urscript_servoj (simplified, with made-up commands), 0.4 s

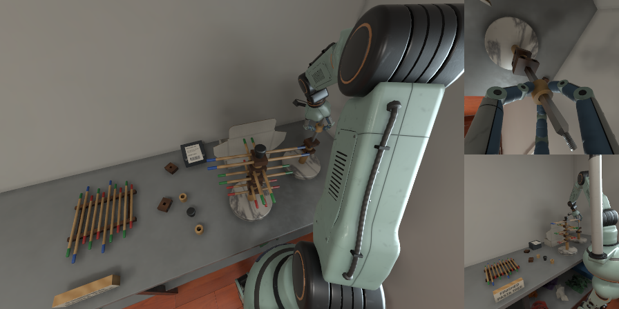R joints 31 25 99 -34 45 89, 422 -376 279, -4 -47 -88, -11 -87 47, 28, tips 0 -22 146, 19 10 146, -20 12 146. Torso joints 319. Base. Head -22 50. Camera 39 182 766, 59 -24 -77, -38 -93 0
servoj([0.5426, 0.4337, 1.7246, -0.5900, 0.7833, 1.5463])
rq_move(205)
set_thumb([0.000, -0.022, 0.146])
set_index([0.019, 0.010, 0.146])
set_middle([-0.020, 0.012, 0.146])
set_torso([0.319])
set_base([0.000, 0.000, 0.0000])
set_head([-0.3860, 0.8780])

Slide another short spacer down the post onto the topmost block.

servoj([0.5330, 0.5228, 1.7829, -0.7151, 0.6710, 1.7067])
rq_move(231)
set_thumb([0.000, -0.015, 0.142])
set_index([0.008, 0.005, 0.141])
set_middle([-0.009, 0.005, 0.141])
set_base([0.000, 0.000, -0.0001])
